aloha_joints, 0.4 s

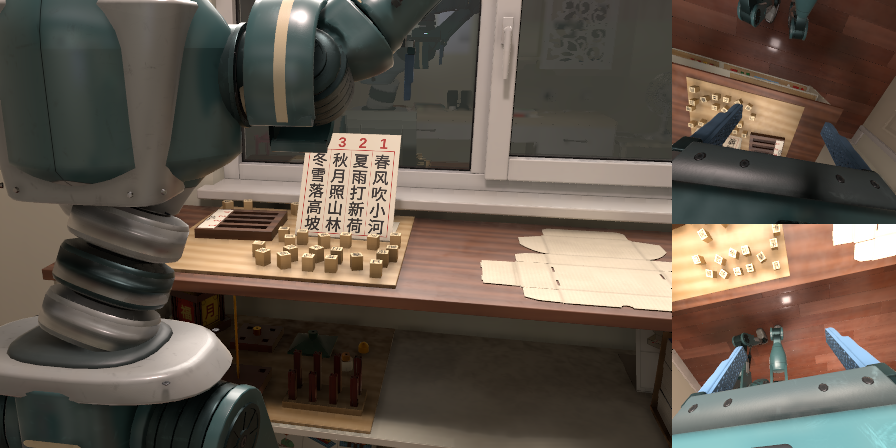R joints -26 134 39 109 -52 82 -140, 401 -262 391, 0 0 -100, 0 -100 0, 110. L joints 118 35 -92 104 -64 98 -109, 400 116 405, 0 0 -100, 0 100 0, 110. Torso joints 381. Base. Camera -664 -372 478, 95 15 -28, 16 -99 0
[2.062, 0.605, -1.602, 1.810, -1.116, 1.714, -1.908, 1.00, -0.458, 2.338, 0.675, 1.895, -0.908, 1.425, -2.437, 1.00, 0.381, 0.000, 0.000, 0.000]

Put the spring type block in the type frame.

[2.062, 0.605, -1.602, 1.808, -1.117, 1.714, -1.910, 1.00, -0.460, 2.340, 0.675, 1.893, -0.907, 1.426, -2.438, 1.00, 0.381, 0.007, 0.042, -0.207]
